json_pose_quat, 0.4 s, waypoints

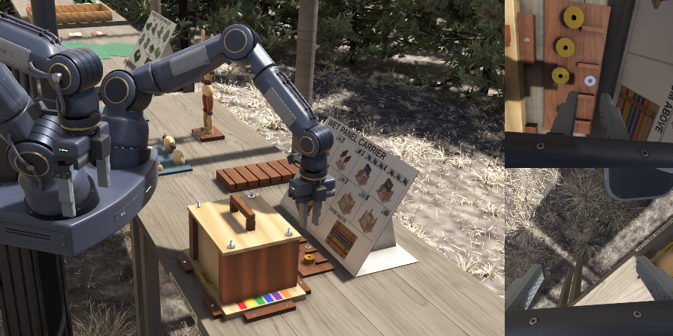R 269 -372 1141, 0 0 -100, 0 100 0, 110. L 586 146 867, -1 0 -100, 74 67 0, 26. Base. Camera 800 -1221 1629, -24 88 -41, 96 27 2
{"right": {"position": [0.269, -0.372, 1.141], "rotation": [0.001, 0.000, -1.000, 0.000], "gripper": 0.110}, "left": {"position": [0.586, 0.146, 0.867], "rotation": [0.003, -0.405, -0.914, 0.001], "gripper": 0.026}, "base": [0.000, 0.000, 0.000]}

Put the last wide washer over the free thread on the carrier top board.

{"left": {"position": [0.587, 0.147, 0.798], "rotation": [0.001, -0.405, -0.915, 0.000]}}
